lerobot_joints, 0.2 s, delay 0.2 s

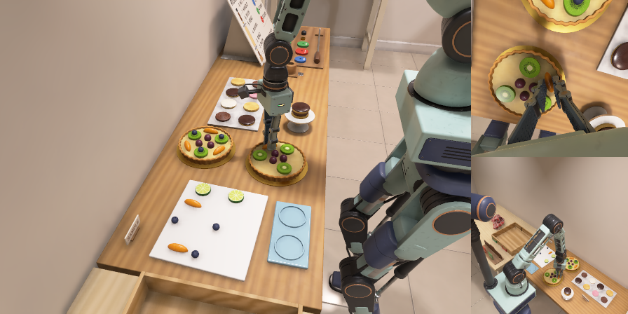R joints 10 44 7 124 -20 14 -18, 412 -30 46, 0 0 -100, 53 -85 0, 16. Torso joints 427. Base. Camera 336 775 678, 16 -74 -65, -97 -22 1
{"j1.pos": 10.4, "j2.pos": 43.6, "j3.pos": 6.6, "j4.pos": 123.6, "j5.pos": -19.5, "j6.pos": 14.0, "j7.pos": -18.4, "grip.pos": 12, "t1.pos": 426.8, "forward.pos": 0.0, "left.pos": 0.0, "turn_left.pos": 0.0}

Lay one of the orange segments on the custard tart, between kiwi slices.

{"j1.pos": 10.6, "j2.pos": 43.9, "j3.pos": 6.8, "j4.pos": 123.3, "j5.pos": -19.5, "j6.pos": 14.3, "j7.pos": -18.5, "grip.pos": 23, "t1.pos": 426.7, "forward.pos": -0.2, "left.pos": -0.2, "turn_left.pos": 0.0}
